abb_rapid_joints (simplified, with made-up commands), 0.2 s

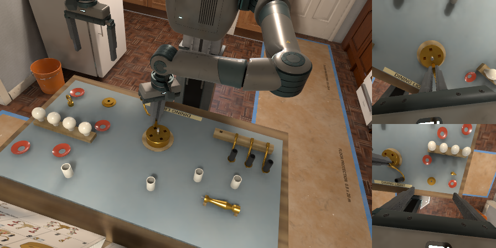R joints 97 58 -81 132 -78 98 -105, 445 -275 253, 0 0 -100, 0 -100 0, 128. L joints 85 19 -95 108 -96 79 -45, 522 -18 91, -1 -11 -99, 71 -70 7, 10. Torso joints 787. Base. Camera 1111 212 757, -67 -13 -73, -30 95 10
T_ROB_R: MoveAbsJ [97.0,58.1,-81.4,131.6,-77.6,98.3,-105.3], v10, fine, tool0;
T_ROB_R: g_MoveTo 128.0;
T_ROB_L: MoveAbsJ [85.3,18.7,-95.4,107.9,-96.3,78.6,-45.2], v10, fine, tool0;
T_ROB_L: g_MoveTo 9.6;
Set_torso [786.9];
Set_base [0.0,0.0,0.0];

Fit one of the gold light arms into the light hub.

T_ROB_L: MoveAbsJ [85.0,18.7,-95.6,107.9,-96.5,78.4,-45.2], v20, fine, tool0;
T_ROB_L: g_MoveTo 0.4;
Set_base [0.1,0.0,0.0];
